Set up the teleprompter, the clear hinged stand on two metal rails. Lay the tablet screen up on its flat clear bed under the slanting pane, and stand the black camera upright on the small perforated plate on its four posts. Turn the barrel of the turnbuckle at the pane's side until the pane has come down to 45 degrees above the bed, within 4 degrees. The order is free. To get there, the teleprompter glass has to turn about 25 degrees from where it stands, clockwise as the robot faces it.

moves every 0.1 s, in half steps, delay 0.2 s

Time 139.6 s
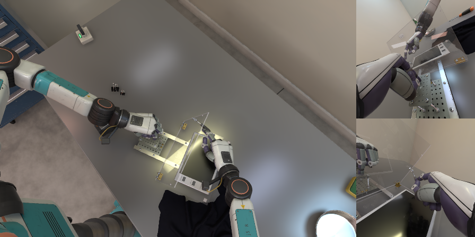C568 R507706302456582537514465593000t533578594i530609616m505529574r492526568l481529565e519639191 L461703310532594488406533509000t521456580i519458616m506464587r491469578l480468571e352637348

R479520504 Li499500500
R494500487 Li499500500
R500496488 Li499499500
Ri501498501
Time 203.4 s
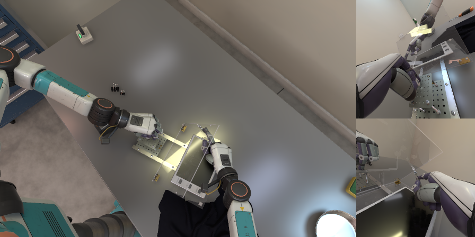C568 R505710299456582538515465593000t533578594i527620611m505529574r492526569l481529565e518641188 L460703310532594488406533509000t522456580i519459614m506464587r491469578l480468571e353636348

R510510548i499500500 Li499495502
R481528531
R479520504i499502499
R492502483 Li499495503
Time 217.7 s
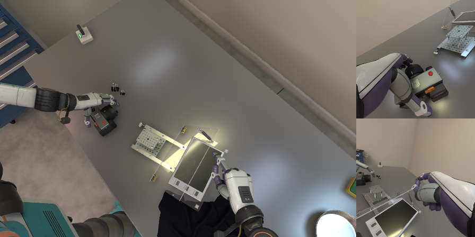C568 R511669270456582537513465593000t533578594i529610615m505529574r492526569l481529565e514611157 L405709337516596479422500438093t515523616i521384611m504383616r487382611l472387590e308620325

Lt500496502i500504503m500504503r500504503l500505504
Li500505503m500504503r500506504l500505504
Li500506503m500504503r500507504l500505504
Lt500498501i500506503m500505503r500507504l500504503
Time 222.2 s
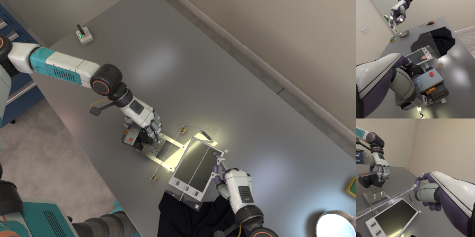C568 R511669270456582537513465593000t533578594i529610615m505529574r492526569l481529565e514611157 L453686309488597477410500545087t515504623i521399620m504405623r487404620l472405602e357628351

L500512500
hold
hold
Li499518504
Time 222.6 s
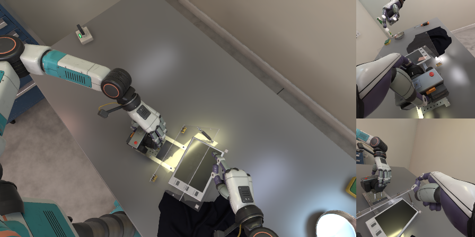C568 R510669270456582537513465593000t533578594i529610615m505529574r492526569l481529565e514611157 L455690307487597477413500550087t515504623i521399620m504405623r487404620l472405602e364630352

hold
hold
L498496499
L498494499
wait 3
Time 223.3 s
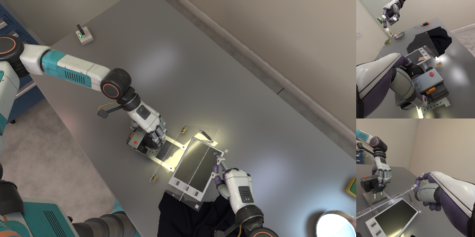C568 R511669270456582537513465593000t533578594i529610615m505529574r492526569l481529565e514611157 L455690307487597477413500550087t515504623i521399620m504405623r487404620l472405602e363630352

L500504500
L498512499
L498516499
L500514500
L498510499
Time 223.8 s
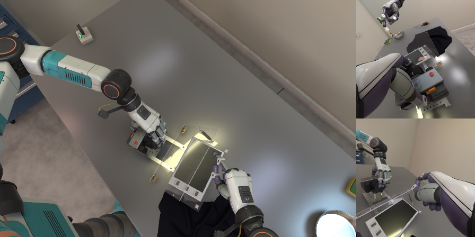C568 R511669270456582537513465593000t533578594i529610615m505529574r492526569l481529565e514611157 L455691307487597477413500550087t515504623i521399620m504405623r487404620l472405602e363631351

Lt501452493i499517504
hold
hold
Lt500475500i500508502m501507500r500503500
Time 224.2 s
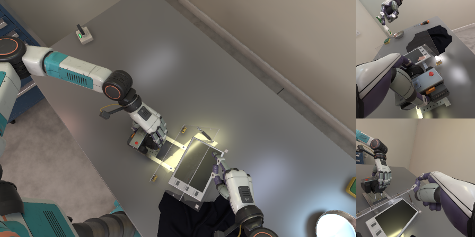C568 R511669270456582537513465593000t533578594i529610615m505529574r492526569l481529565e514611157 L455692307487597478413500550087t515504623i521399620m504405623r487405620l472405602e364631351

L497504498t501500500i501500500m500501500r500501500
Lt500501500i500499500m500499500r500499500l500499500
Ll500499499
L496502500t500499500m500499500r500499500l500498499
Lt500500499i499500500m500499500r500499500l500498499
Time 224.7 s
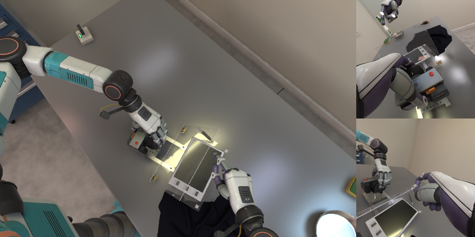C568 R511669270456582537513465593000t533578594i529610615m505529574r492526569l481529565e514611157 L455692307487597478413499550090t516506623i521397619m504404623r487404619l472405602e364631351

Lt500505498i500496498m500495500r500495500l500494497
Lt500502500i500501500m500497500r500497500l500497498
Lt500505499i501498498m500495500r500495500l500494497
Lt498507497i501495496m500490496r500490497l500490493
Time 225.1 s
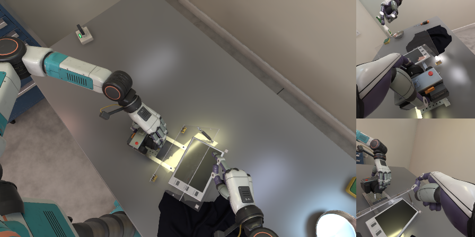C568 R511669270456582537513465593000t533578594i529610615m505529574r492526569l481529565e514611157 L455693307487597477413500550093t515507622i520395618m504402623r487402619l471403601e364632351

Lt500511495i501490492m500487494r500486494l500490493
Lt500509496i500494496m500489495l500492494
Lt499504498i500498499l500495495
Lt500500499m500498499
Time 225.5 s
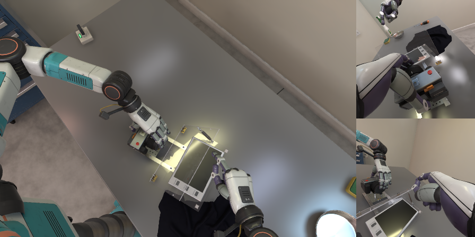C568 R511669270456582537513465593000t533578594i529610615m505529574r492526569l481529565e514611157 L455693307487597477413500550093t514516619i521389614m504391620r487390617l471392594e364632351

Li500501501l500499499
Lt501500500
Ll500502502
hold
L500496500l500502502
L500482500
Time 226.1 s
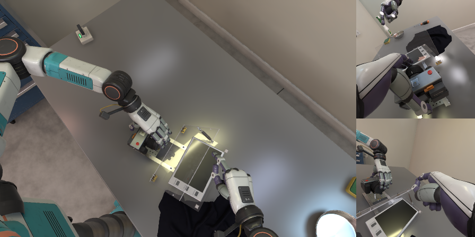C568 R511669270456582537513465593000t533578594i529610615m505529574r492526569l481529565e514611157 L455693307487597477413500550093t515520617i521387613m504385617r487385613l471388590e364632351

L498464499
L497446501
L493432503
L477430511
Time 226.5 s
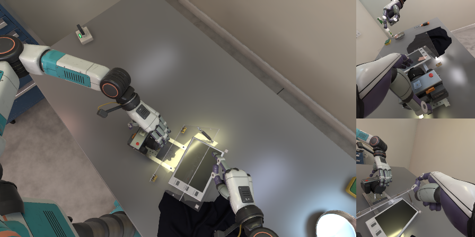C568 R511669270456582537513465593000t533578594i529610615m505529574r492526569l481529565e514611157 L455687307487597477413500550093t515520617i521387613m504385617r487385613l471389592e363630352

L457434521
L440444529
L431452533
L427454535
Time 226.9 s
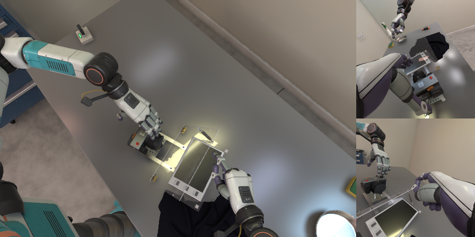C568 R511669270456582537513465593000t533578594i529610615m505529574r492526569l481529565e514611157 L448673311488597478413500550093t515520617i521387613m504385617r487385613l471389592e356625351

L426454537
L426454537
L430456534
L444466527
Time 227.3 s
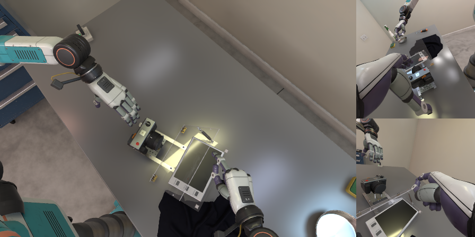C568 R511669270456582537513465593000t533578594i529610615m505529574r492526569l481529565e514611157 L432662319488597478413500549093t515520617i521387613m504385617r487385613l471389592e339620346

L462476519
L482488510
hold
L500500500
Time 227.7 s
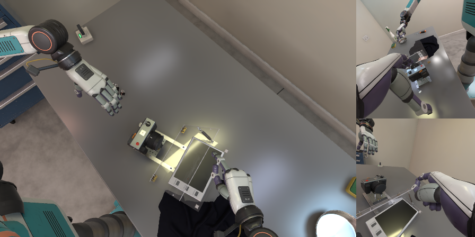C568 R510669270456582537513465593000t533578594i529610615m505529574r492526569l481529565e514611157 L421655324488597478413500550093t515520617i521387613m504385617r487385613l471389592e328618340

hold
hold
hold
hold
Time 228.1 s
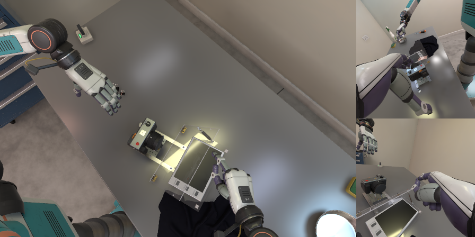C568 R511669270456582537513465593000t533578594i529610615m505529574r492526569l481529565e514611157 L421655324487597477413500550093t515520617i521387613m504385617r487385613l471389592e327618340

L500500500
hold
hold
hold
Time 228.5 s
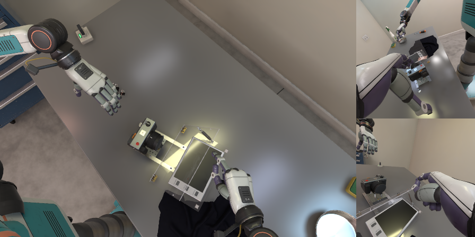C568 R511669270456582537513465593000t533578594i529610615m505529574r492526569l481529565e514611157 L421656324487597477413500550093t515520617i521387613m504385617r487385613l471389592e327618340

hold
hold
hold
hold
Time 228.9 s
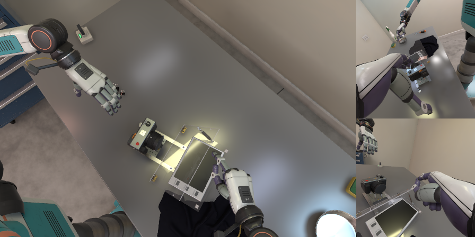C568 R511669270456582537513465593000t533578594i529610615m505529574r492526569l481529565e514611157 L421656324487597477413500550093t515520617i521387613m504385617r487385613l471389592e327618340

done
